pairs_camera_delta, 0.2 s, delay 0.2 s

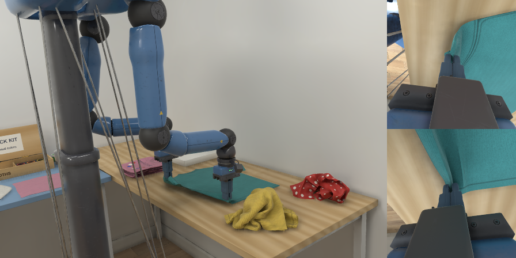R 127 255 1367, 3 98 18, 81 -13 57, 5. L -112 201 1575, 7 98 20, 81 -17 57, 5. Base. Camera 1368, -7 -98 -20

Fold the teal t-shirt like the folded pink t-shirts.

R: position x=+8 y=-13 z=+4 rotation rx=-2.8 ry=-0.5 rz=+3.3 grip=+1 | L: position x=+25 y=-35 z=+13 rotation rx=-0.9 ry=+0.2 rz=+1.2 grip=+2 | base forward=+0 left=+0 turn_left=+0.0
